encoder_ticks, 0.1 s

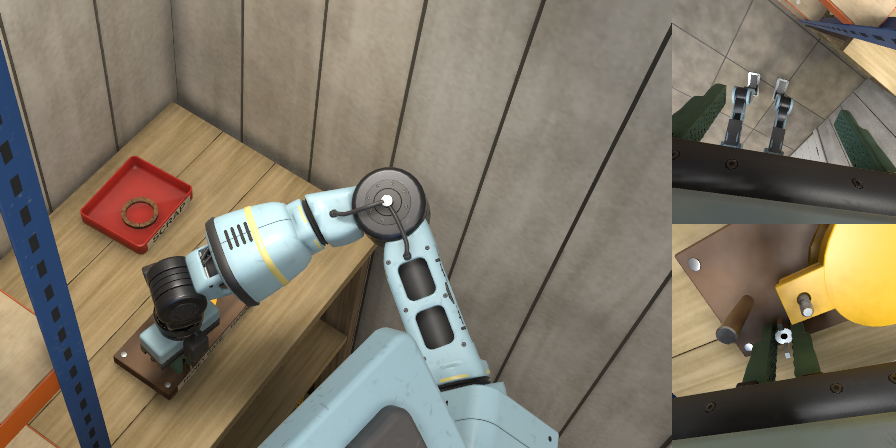R joints -20 123 36 103 107 -67 64, 500 -391 875, 0 0 -100, -52 -85 0, 16. L joints 146 6 -86 88 -65 97 -96, 430 -40 1075, 0 0 -100, 0 -100 0, 110. Torso joints 357. Base. Camera 238 244 2231, 5 -57 -82, -97 -21 8
1819,3452,2455,3214,3262,1285,2778,16,3713,2121,1064,3054,1314,3147,959,110,357,0,0,2048

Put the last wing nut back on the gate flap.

1836,3449,2458,3214,3271,1267,2762,0,3713,2122,1064,3055,1314,3147,959,110,357,0,0,2048
